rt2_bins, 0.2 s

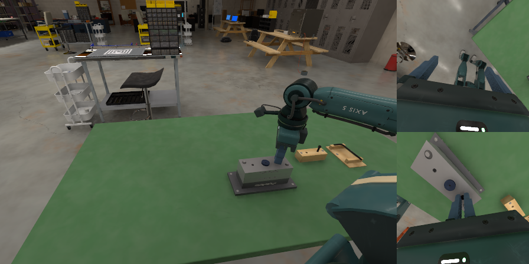R 339 -470 975, 0 1 -100, 60 -80 0, 8. L 385 285 1198, -1 0 -100, 20 -98 0, 110. Base. Head -31 34. Camera 105 -46 1356, 71 -43 -56, -52 -86 0

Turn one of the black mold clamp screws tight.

0 128 128 128 128 128 121 255 128 128 128 128 128 128 0 128 128 128 128 128
